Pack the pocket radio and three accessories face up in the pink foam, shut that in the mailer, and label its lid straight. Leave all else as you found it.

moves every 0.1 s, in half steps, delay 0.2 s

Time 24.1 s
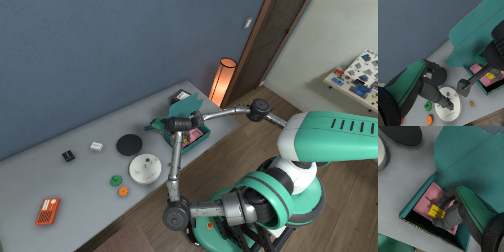C551 R525708398523597490434524572026t515513625i522554623m505554622r490540566l479539560e612652408 L496669372500600500563500422096t515512623i521394624m504394625r487393622l472396602e515678291

R507518502
R506516500501500501500
R501512499
R496504498
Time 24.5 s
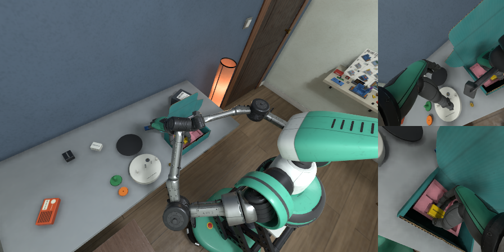C551 R526712398522597490433522571026t515513625i522554623m505554622r490540566l479539560e614654411 L496669372500600500562500422096t515512623i521394624m504394625r487393622l472396602e515678291

R493500498
R492498497
R493500498501500501500
R499500499504500510500e511514512
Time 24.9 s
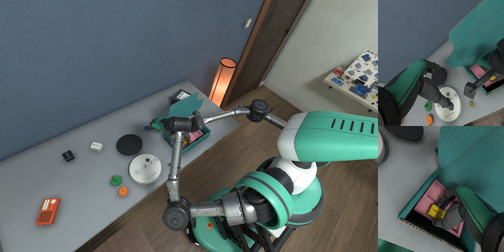C551 R525714398522597491434522571026t515513625i522554623m505554622r490540566l479539560e614655410 L496669372500600500563500422096t515512623i521394624m504394625r487393622l472396602e515678291

R506500498506500519500e524524527
R510502499507500523500
R507500499506500522500t500502500
R506500498505502514500
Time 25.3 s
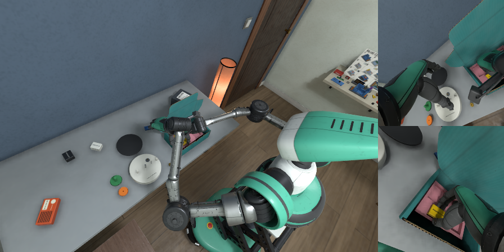C551 R525714398512599494432513572026t515513625i522554623m505554622r490540566l479539560e616657412 L496670372500600500562500422096t515512623i521394624m504394625r487393622l472396602e515679291

R503498497504500510500t499502500
Rt499504500
R501498499500500500500i500497499
hold
